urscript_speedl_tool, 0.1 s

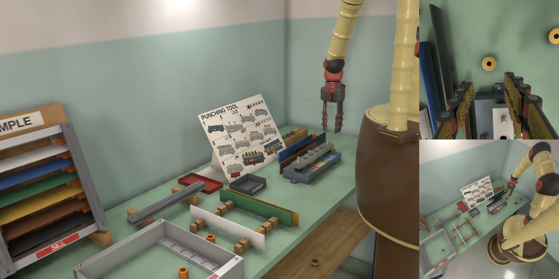R 504 536 1605, -1 100 -1, 73 0 -68, 46. Base. Camera 1483, -2 33 94, 100 7 0

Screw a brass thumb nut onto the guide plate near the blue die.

speedl(in_tool([0.025, -0.001, 0.072, 0.00, 0.00, 0.00]), a=5)
rq_move(167)
set_base([0.000, 0.000, 0.00])
